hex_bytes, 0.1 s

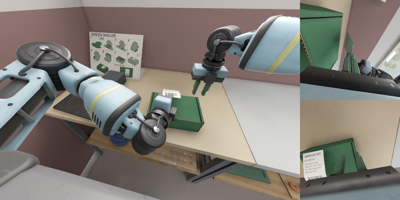R 222 295 346, -2 100 0, 98 2 -17, 30. L 83 280 297, 42 18 89, 3 -98 18, 0. Base. Head 12 45. Camera 432, 0 71 71, 100 0 0

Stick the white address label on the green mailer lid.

800800800800800800BAA76D7E57FA800800800FFF800800800800800
